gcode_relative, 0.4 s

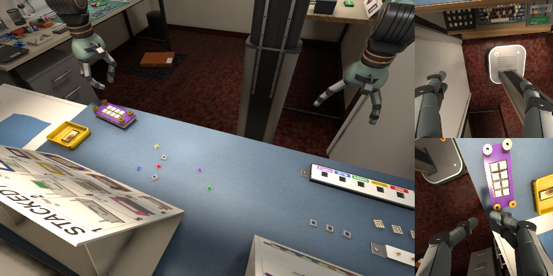R 329 -470 100, 0 0 -100, 95 -31 0, 20, tips 0 -19 145, 12 18 147, -12 18 146. L 173 262 62, -1 -1 -100, -13 -99 1, 126, tips 0 75 145, 12 -74 147, -12 -74 147. Base. Camera 749 74 471, -61 -27 -75, -37 93 -3

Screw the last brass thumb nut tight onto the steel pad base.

T1 G91 G1 X-2.0 Y0.5 Z2.1 A0.0 B-0.1 C6.8 S20.4
